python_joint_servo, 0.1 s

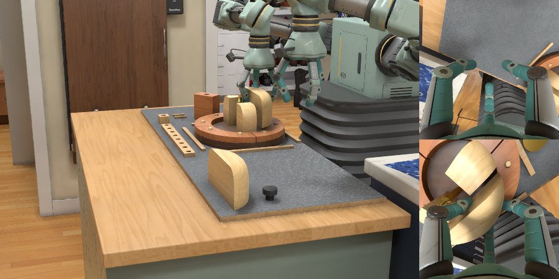R joints 103 19 -86 116 -112 112 42, 386 -30 115, 0 0 -100, -95 -30 0, 54, tips 0 -41 147, 27 16 146, -28 17 146. L joints 125 62 -102 105 -117 131 -35, 423 364 200, -1 0 -100, 86 -51 0, 54, tips 0 35 147, 30 -17 146, -30 -17 147. Torso joints 278. Base. Camera 975 1565 479, -26 -93 -28, -96 27 0
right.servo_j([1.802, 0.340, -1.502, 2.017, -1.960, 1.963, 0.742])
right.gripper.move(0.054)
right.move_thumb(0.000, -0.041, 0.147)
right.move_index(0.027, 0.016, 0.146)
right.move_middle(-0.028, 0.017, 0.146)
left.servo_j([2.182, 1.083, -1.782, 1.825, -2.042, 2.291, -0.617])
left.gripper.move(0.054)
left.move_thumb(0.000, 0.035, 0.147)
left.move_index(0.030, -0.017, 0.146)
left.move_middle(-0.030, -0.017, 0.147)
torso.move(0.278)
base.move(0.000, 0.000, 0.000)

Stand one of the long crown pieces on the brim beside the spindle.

right.servo_j([1.801, 0.343, -1.503, 2.013, -1.961, 1.961, 0.736])
right.gripper.move(0.039)
right.move_thumb(0.000, -0.020, 0.141)
right.move_index(0.023, 0.002, 0.142)
right.move_middle(-0.022, 0.002, 0.142)
left.move_thumb(0.000, 0.034, 0.147)
left.move_middle(-0.030, -0.016, 0.147)
